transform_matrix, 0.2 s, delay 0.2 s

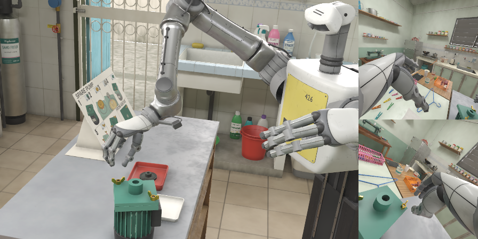R 666 -62 219, 33 11 -94, 91 23 34, 30, tips 15 28 134, 26 73 136, 7 74 135, -11 44 71. L 434 414 489, 53 -58 -62, -84 -43 -32, 104, tips 9 10 133, 25 -112 135, 7 -113 135, -11 -113 131. Base. Camera 855 1054 818, -29 -88 -38, -96 29 6
right matrix: -0.257 0.910 0.325 0.666 0.966 0.233 0.112 -0.062 0.026 0.343 -0.939 0.219; gripper: 0.030; thumb: 0.015 0.028 0.134; index: 0.026 0.073 0.136; middle: 0.007 0.074 0.135; ring: -0.011 0.044 0.071
left matrix: 0.079 -0.845 0.530 0.434 -0.698 -0.426 -0.575 0.414 0.712 -0.325 -0.623 0.489; gripper: 0.104; thumb: 0.009 0.010 0.133; index: 0.025 -0.112 0.135; middle: 0.007 -0.113 0.135; ring: -0.011 -0.113 0.131
base: 0.000 0.000 0.000

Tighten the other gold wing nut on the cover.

right matrix: -0.256 0.910 0.326 0.668 0.966 0.233 0.111 -0.063 0.025 0.343 -0.939 0.219; thumb: 0.015 0.030 0.134; index: 0.026 0.077 0.136
left matrix: 0.079 -0.844 0.530 0.434 -0.698 -0.426 -0.576 0.415 0.712 -0.324 -0.623 0.489
